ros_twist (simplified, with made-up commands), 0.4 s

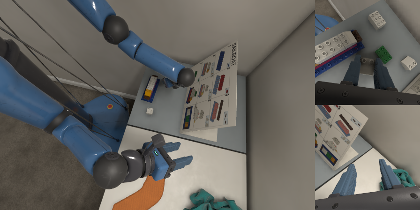R 491 -373 1028, 86 13 -50, 39 -78 48, 50. L 519 30 825, -18 52 -83, 91 41 6, 31. Base. Camera 387 -413 1512, 9 40 -91, 99 -11 5

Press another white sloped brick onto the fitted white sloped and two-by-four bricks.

right_twist: {linear: {x: 0.000, y: 0.000, z: 0.000}, angular: {x: 0.00, y: 0.00, z: 0.00}}
right_gripper: {position: 0.050}
left_twist: {linear: {x: -0.030, y: -0.007, z: -0.001}, angular: {x: -0.15, y: 0.05, z: 1.14}}
left_gripper: {position: 0.000}
cmd_vel: {linear: {x: 0.000, y: 0.000}, angular: {z: 0.000}}
